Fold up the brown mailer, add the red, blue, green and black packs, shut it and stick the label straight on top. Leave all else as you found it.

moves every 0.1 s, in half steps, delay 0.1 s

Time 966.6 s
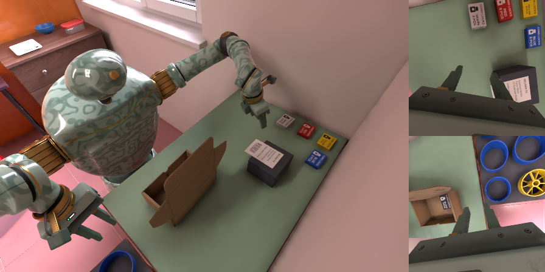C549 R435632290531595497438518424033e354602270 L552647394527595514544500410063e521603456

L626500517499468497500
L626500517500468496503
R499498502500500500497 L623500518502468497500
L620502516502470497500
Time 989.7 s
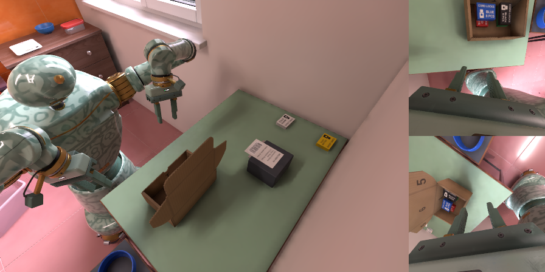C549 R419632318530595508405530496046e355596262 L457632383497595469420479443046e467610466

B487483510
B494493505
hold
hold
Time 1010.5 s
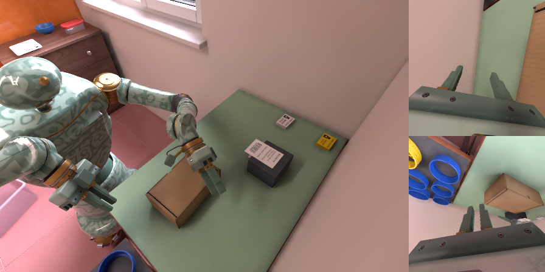C549 R434633305557579480506521598014e350585266 L509642316547545424475589537063e469649421

L529492487486506489500
L509494496493502496497
hold
L500498500499500497497
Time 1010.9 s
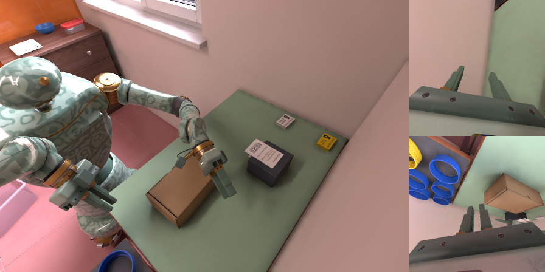C549 R434633305557579480506521598014e350585266 L513641314548538420480593532057e469650421

L500500500
L499500502500500500497
hold
L499498502500500500497
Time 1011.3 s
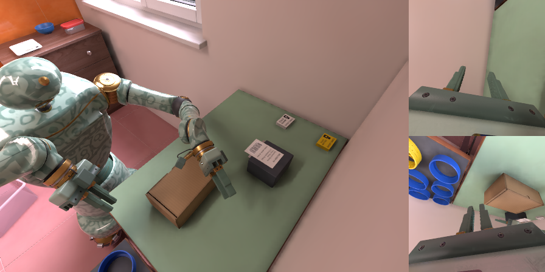C549 R434633305557579480506521598014e350585266 L513641314548537420481593532051e469650421

hold
L498498499500500500497
B499500509
L497498501500500500497 B498500524
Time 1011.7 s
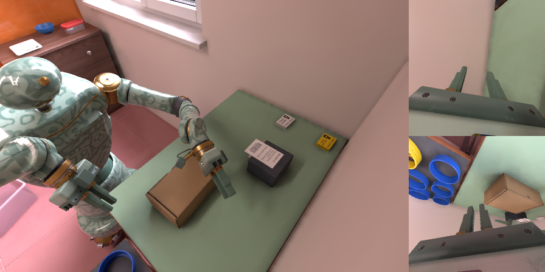C549 R434633305558579480505521598014e351585267 L513641315548537421480593532045e468650422

B497500543
R500498504 B496501557
L501500503 B495501564
B494500565
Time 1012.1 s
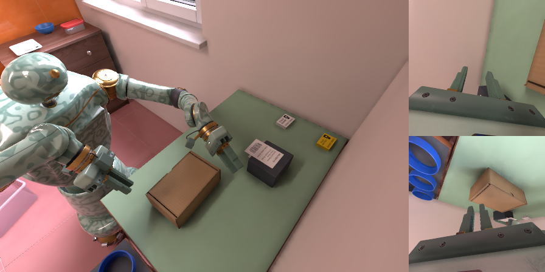C549 R446633324560579489490521597014e369585273 L523641345559537429476593529042e463650444

B495500560
L497498498500500500497 B496500549
B498500532
B499500514
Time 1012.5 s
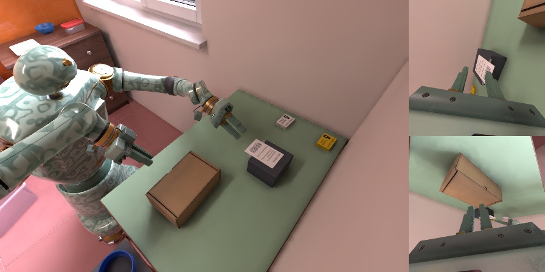C549 R455633342561579497477521595014e386585281 L527641374569537438472593525039e453651463

hold
hold
hold
L500502500500500500506
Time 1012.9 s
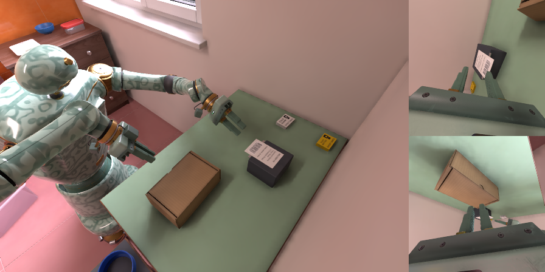C549 R455633343561579498476521595014e386585281 L527641375569537438472593525039e453651464

L511522497
L523544493500500500505
L532554490
L532550487
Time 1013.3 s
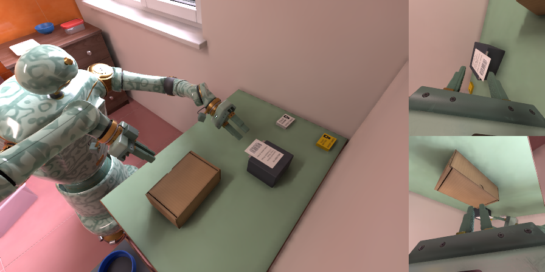C549 R455633343561579498476521595014e386585281 L532649374569538438472593525050e453653461

L529536483
L527518479
L527506479
L522502480500500500460
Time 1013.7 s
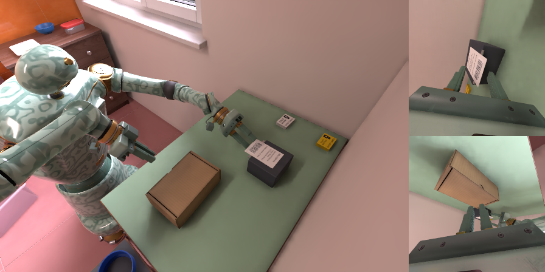C549 R455633343561579498476521595014e386585281 L538654370569538438472593525050e453653455

L511500490500500500460
L500498500500500500461
hold
hold
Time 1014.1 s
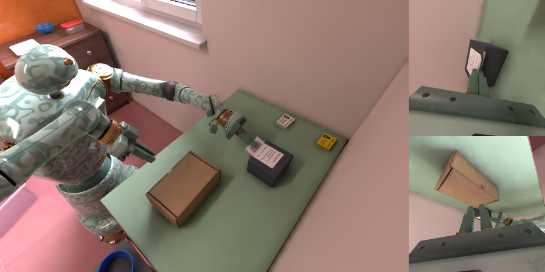C549 R455633343561579498476521595014e386585281 L539655368569538438472593525000e454653453

hold
hold
R508498495498496499500 L497472501
R517500492499494497503e505518489 L492444497
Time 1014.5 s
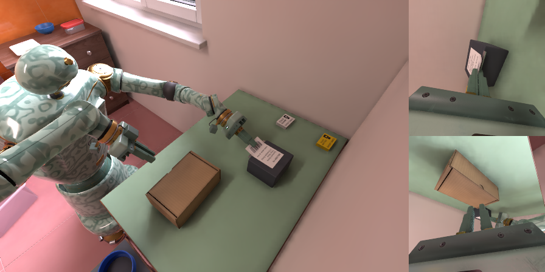C549 R455633342561579498476521595014e386585281 L540653368569538438472593525000e454652453

R525500487498490496500 L469428490498498496500
R528500485498488496497 L441434477496498495500
R535500482496486495500 L416456464496498495500
R540500478497484493497 L398478455494498494500
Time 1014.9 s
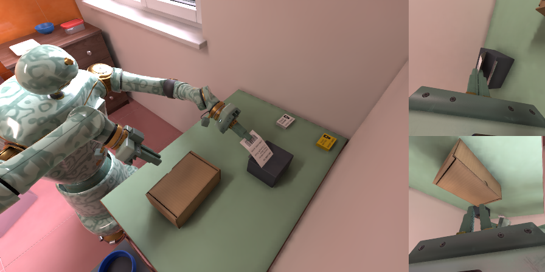C549 R462634339563578502468523592013e387589278 L529641364571535438474594523000e454650454

R545502476495482492500 L389494452494496491500
R548500476495480492497 L387496451494496491500
R549500474495480492500 L385494450493498493500
R546500475497482493497 L386494452493498493500
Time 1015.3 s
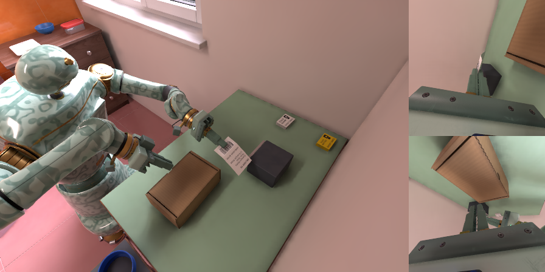C549 R472634334566575508457528586005e388595275 L506640354574528438479596518000e452659450

R543500477497484493500 L386496452493496493500
R538500481497484493500 L389496452494496491500
R531500484497486493500 L393496452495498492500
R527498486499490494500 L400496456494498494500
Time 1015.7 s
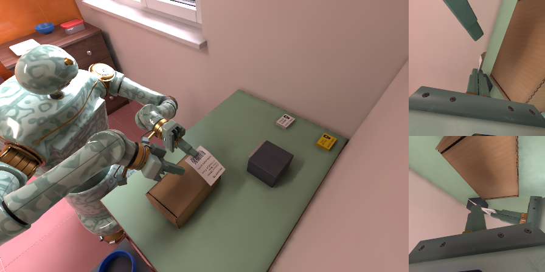C549 R480635329567573514449532580000e389599274 L483639344576521439484598513000e447667438

R521498489498492496500 L421496467496498495500
R514500492499494497500 L444496477496498495500
R507500497 L471498486
L489498495
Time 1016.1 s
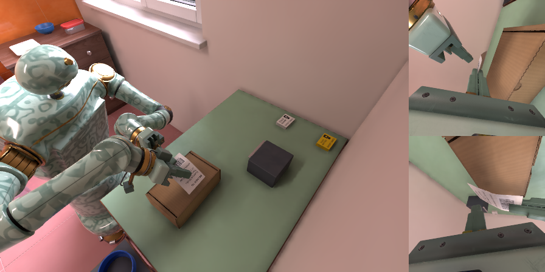C549 R483635327568571517446533577000e390601273 L471638339578517439487599510000e442671430

R500498500498500499500
hold
R499502502 L499504502
R505516503 L498524503500502500500
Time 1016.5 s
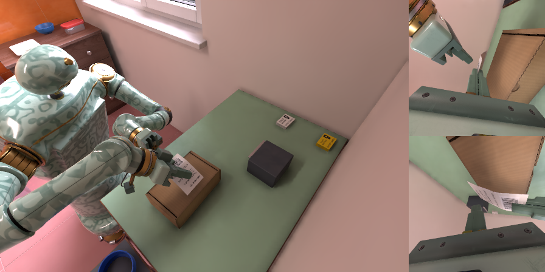C549 R483635327568571517446534577000e390601273 L471639339578517439487599511000e442671430

R512534503 L496546507
R515546502e514512504 L496550507500502500500
R513546501500502500500e511514505 L494542506
R508544503 L492534505
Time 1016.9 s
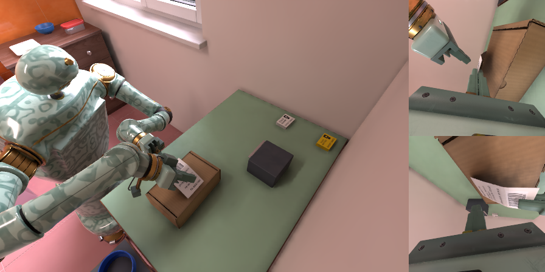C549 R486643328568571516446534577000e393603274 L470648340577517438487599511000e441675435

R502544501 L492528505
R499538502 L494518501
R497530501 L497506501
R497524501
